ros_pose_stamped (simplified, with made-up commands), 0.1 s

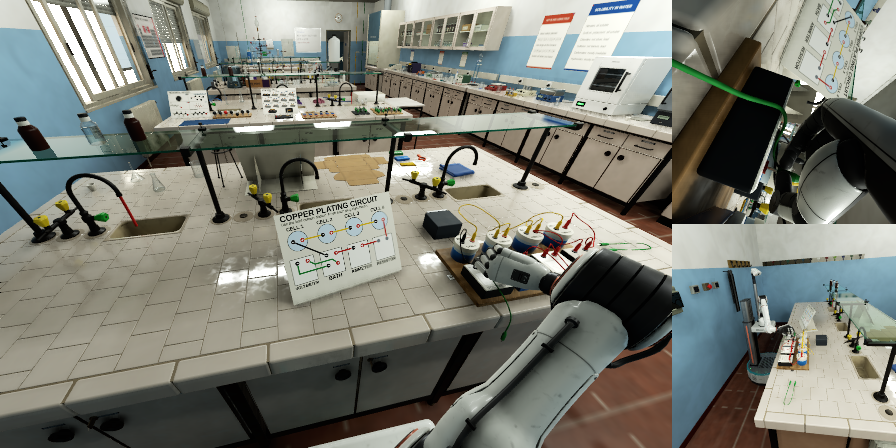R 558 -504 990, 89 -31 -32, 34 94 5, 0, tips 23 52 155, 26 78 157, 9 64 89, -14 61 80, -31 59 72. Base. Camera 27 138 1599, 80 -15 -58, -18 -98 0
pose: {position: {x: 0.5581, y: -0.5042, z: 0.9904}, orientation: {x: 0.158, y: 0.798, z: -0.080, w: 0.576}}
gripper: {position: 0.0000}
thumb: {thumb_x: 0.0233, thumb_y: 0.0524, thumb_z: 0.1553}
index: {index_x: 0.0259, index_y: 0.0783, index_z: 0.1572}
middle: {middle_x: 0.0093, middle_y: 0.0641, middle_z: 0.0894}
ring: {ring_x: -0.0142, ring_y: 0.0610, ring_z: 0.0797}
little: {little_x: -0.0311, little_y: 0.0593, little_z: 0.0723}
base: {forward: 0.0000, left: 0.0000, turn_left: 0.000}

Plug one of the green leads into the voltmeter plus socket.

pose: {position: {x: 0.5576, y: -0.5041, z: 0.9865}, orientation: {x: 0.158, y: 0.799, z: -0.080, w: 0.575}}
thumb: {thumb_x: 0.0245, thumb_y: 0.0575, thumb_z: 0.1521}
index: {index_x: 0.0269, index_y: 0.0730, index_z: 0.1543}
middle: {middle_x: 0.0093, middle_y: 0.0641, middle_z: 0.0896}
ring: {ring_x: -0.0151, ring_y: 0.0612, ring_z: 0.0799}
little: {little_x: -0.0301, little_y: 0.0593, little_z: 0.0733}
base: {forward: -0.0001, left: 0.0002, turn_left: 0.000}
